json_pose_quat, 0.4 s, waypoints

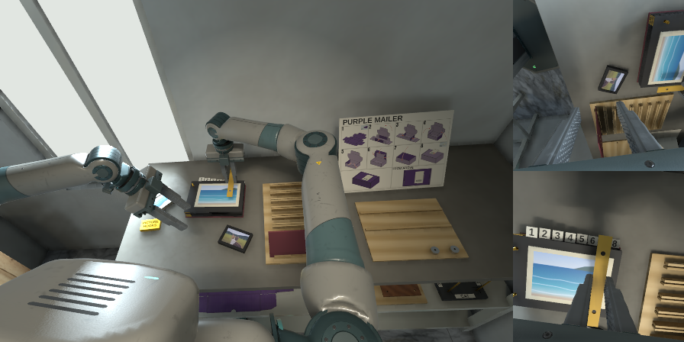R 723 -78 106, -1 -1 -100, -15 -99 1, 20. L 486 57 244, -7 -49 -87, 100 -9 -2, 60. Base. Camera 19 -142 907, 67 -3 -74, -12 -99 -6
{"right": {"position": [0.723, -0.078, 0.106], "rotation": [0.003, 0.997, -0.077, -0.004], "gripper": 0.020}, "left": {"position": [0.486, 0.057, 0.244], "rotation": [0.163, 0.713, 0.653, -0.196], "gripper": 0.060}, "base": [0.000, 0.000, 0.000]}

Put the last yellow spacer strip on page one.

{"right": {"position": [0.759, 0.031, 0.091], "rotation": [0.002, 0.997, -0.077, 0.001], "gripper": 0.000}, "left": {"position": [0.486, 0.058, 0.244]}}
